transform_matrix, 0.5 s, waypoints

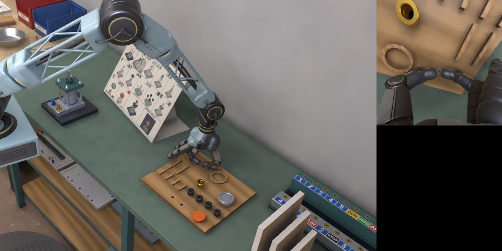R 728 -244 16, 0 0 -100, -50 87 0, 7, tips 0 -17 157, 30 119 162, 0 14 160, -30 119 162. Camera -99 -1224 1187, 48 63 -61, 84 -54 10
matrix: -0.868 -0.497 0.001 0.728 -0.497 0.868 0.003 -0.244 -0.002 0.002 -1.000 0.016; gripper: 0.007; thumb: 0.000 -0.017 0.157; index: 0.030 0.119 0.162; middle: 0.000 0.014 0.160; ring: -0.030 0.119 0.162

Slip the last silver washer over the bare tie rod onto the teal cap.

matrix: -0.852 -0.523 0.004 0.708 -0.523 0.852 0.001 -0.211 -0.004 -0.001 -1.000 0.083; gripper: 0.000; thumb: 0.000 -0.009 0.154; index: 0.030 0.106 0.171; middle: 0.000 0.003 0.154; ring: -0.030 0.104 0.172
